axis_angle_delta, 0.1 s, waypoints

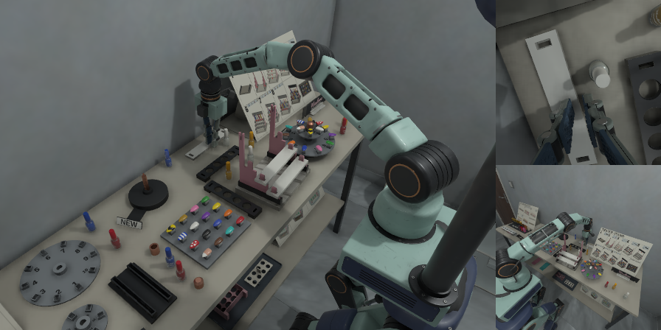R 711 -85 30, 7 0 -100, -100 0 -7, 16. Base. Camera -26 653 796, 47 -60 -65, -79 -61 0

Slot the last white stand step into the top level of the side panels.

position: 0.9 1.5 2.1; rotation: -0.12 0.99 0.07 0.8; gripper: 5.1
base: 0.1 0.0 0.0
